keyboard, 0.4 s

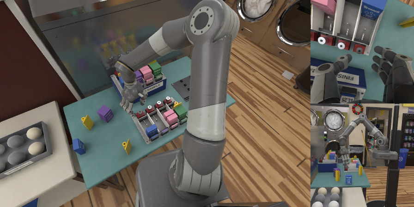R -108 732 472, 7 99 -12, -72 -4 -69, 61, tips 0 -42 176, 30 42 178, 0 42 179, -30 42 179. Base. Head -14 56. Camera 1704, 0 83 56, 100 0 0

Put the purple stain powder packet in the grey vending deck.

> a65 r13 s3 i3 e25 j1 z23 thumb 0 -2 0 index 0 2 0 middle 0 2 0 ring 0 2 0
